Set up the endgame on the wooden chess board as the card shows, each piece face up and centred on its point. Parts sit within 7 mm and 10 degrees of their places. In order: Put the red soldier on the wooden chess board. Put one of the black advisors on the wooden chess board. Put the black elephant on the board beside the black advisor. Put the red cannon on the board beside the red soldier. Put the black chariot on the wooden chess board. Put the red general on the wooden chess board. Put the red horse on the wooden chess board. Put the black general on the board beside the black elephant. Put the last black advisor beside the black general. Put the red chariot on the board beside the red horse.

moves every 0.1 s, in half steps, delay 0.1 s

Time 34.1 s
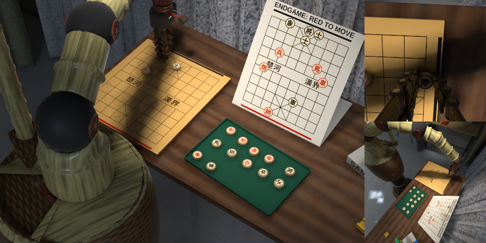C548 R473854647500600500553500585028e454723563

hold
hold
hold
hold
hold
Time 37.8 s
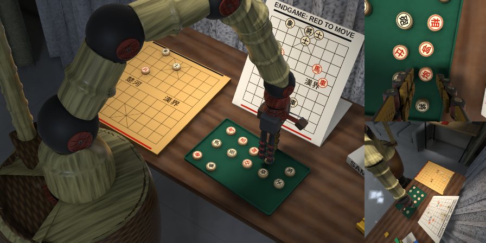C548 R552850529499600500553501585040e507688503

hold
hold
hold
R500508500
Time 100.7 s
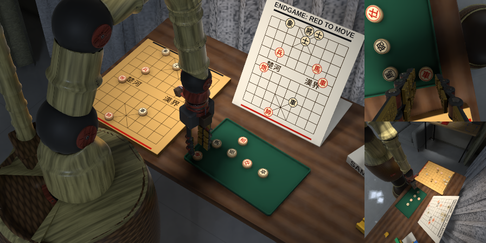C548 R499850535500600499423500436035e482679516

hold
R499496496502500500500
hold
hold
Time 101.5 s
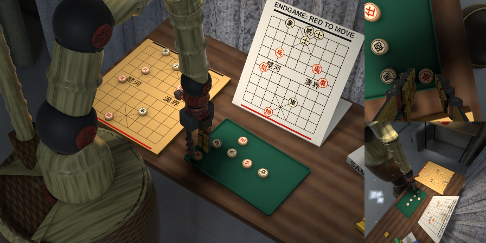C548 R499853535500600500423500436035e482682517

R502508500
R502502500
R504500501
R504500501
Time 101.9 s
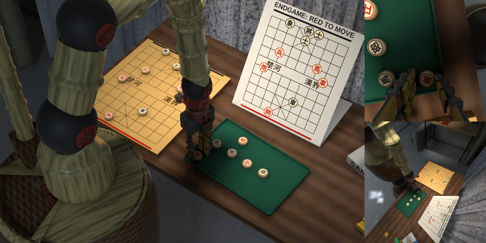C548 R499856535500600500423500436035e483684518

R504504501
R502506500
hold
hold
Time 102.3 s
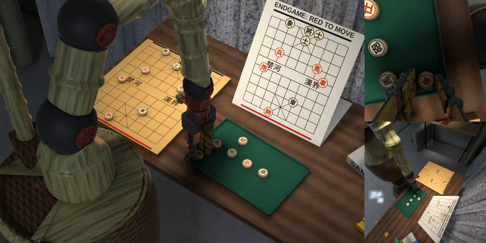C548 R500857536500600500423500436035e484686518

hold
R499496496500500500465
hold
hold
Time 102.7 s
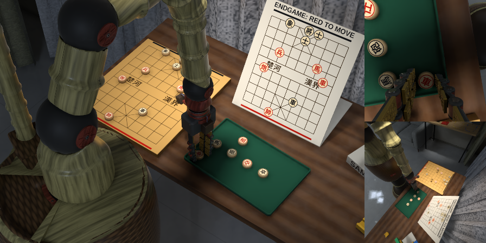C548 R500857535500600500423500436035e484686518

hold
hold
hold
hold
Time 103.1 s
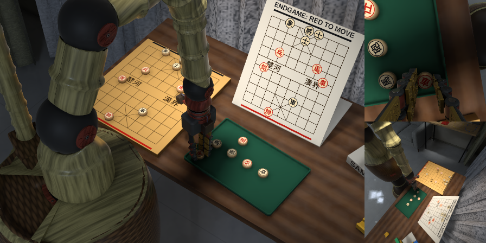C548 R500857536500600500423500436027e484686518

R500488500
R500478500
R500468500
R498464498
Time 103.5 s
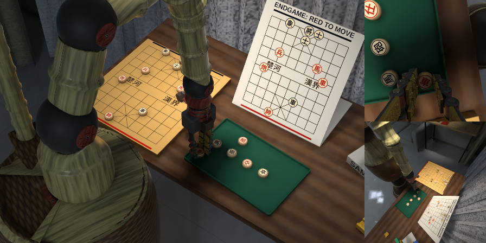C548 R500855536500600500423500436027e484684518

R499472496
hold
hold
hold
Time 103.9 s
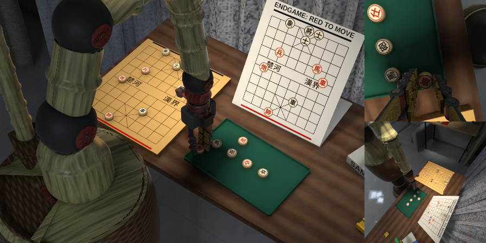C548 R500851536500600500423500436027e482680516

hold
hold
R498478500500496500500
R497456506500488500500
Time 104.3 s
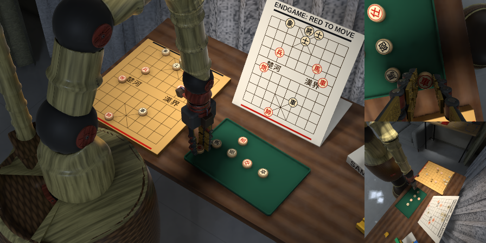C548 R500850536500600500424500436027e482680516

R495442519500468500500
R490442535500448500500
R487454553500432500500
R485468564500424502500
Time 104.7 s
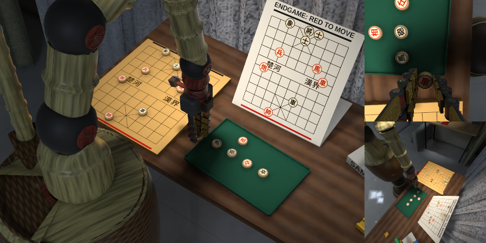C548 R498839541501600500444501417027e477672514

R482480568500420502500
R483486566500418500500
R482492560500418500500
R482492558502418500500
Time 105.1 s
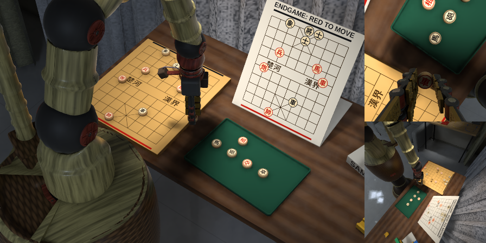C548 R495836556500600499500499400027e471671519

R482494558502418500500
R484496558502418500500
R485498562502418500500
R485504564500418500500
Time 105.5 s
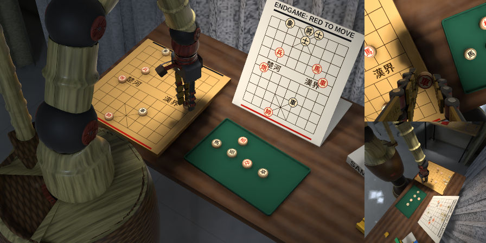C548 R492836569500600500557499418027e468673525

R485512566500420500500
R485520564502424500500
R489532555502434500500
R493540543502446500500
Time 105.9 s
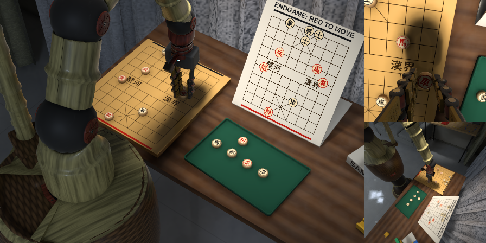C548 R489840583500600499592500461027e466679533

R498542526502466500500
R498534510502484500500
R498518500
hold
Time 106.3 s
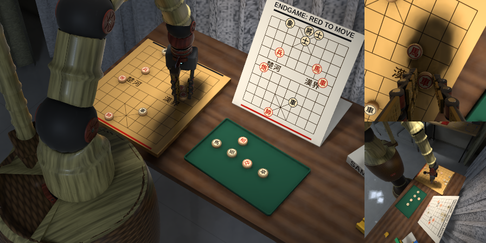C548 R488849588500600499598500482027e466688539

hold
hold
R500504500
R500512500
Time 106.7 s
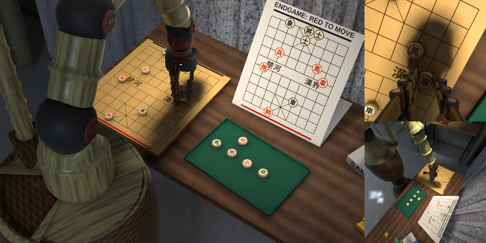C548 R488849588500600500598500482027e466689539

R498516498
R498514498
R499510496
R501504496
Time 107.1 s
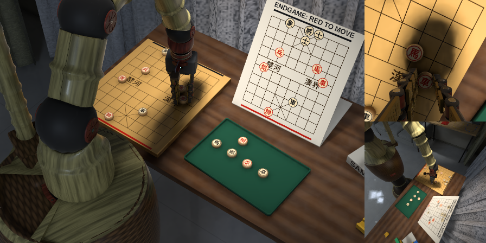C548 R488853589500600500598500482027e467691541

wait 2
R498498498
hold
R498498498500500500513
hold
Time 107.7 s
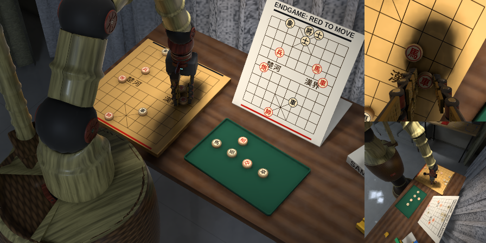C548 R488853588500600500598500482027e467692541

hold
hold
hold
hold
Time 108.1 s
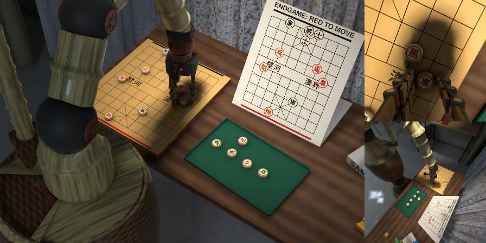C548 R488854588500600499598500482040e467692541

R500492498
R500474498
R497450493
R490426476
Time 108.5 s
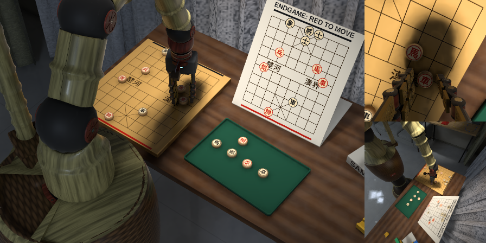C548 R488851588500600500598500482040e467691540

R479410454
R470398434
R466394423500500500500
R468406426
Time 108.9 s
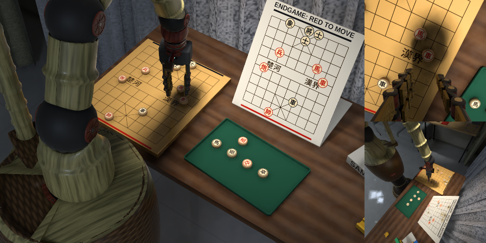C548 R483832578500600501598500482040e462674531

R472424437
R479444454
R487460469
R494478485
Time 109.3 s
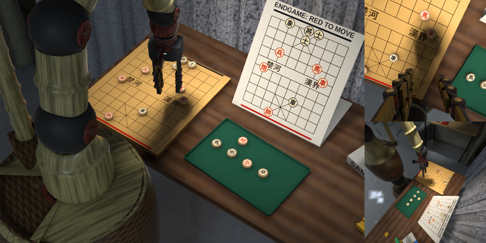C548 R478817567500600501598500482040e456659517

hold
hold
hold
hold
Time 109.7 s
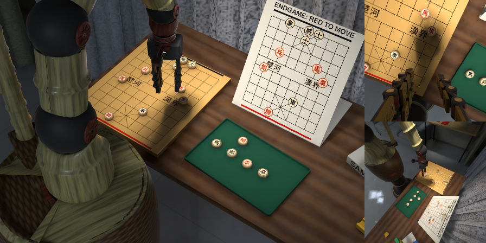C548 R478816566500600500598500482040e455657515

hold
hold
hold
hold
